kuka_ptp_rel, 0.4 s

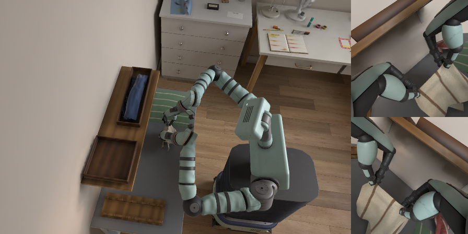R joints 103 68 -55 115 93 -88 96, 600 -102 949, 11 24 -96, 98 11 14, 0, tips 14 30 104, 18 41 105, 3 42 104. L joints 101 41 -45 105 88 -108 104, 602 -14 950, 10 -25 -96, -98 16 -14, 0, tips 15 -31 106, 17 -42 105, 4 -40 105. Torso joints 85. Base. Camera 522 623 2111, 3 -55 -83, -99 -11 4

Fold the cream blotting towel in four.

R: GRIP(27.7)
R: SET_thumb({thumb_x -1.1, thumb_y -26.7, thumb_z 5.9})
R: SET_index({index_x 1.0, index_y 29.5, index_z 5.3})
R: SET_middle({middle_x 0.1, middle_y 20.1, middle_z 2.1})
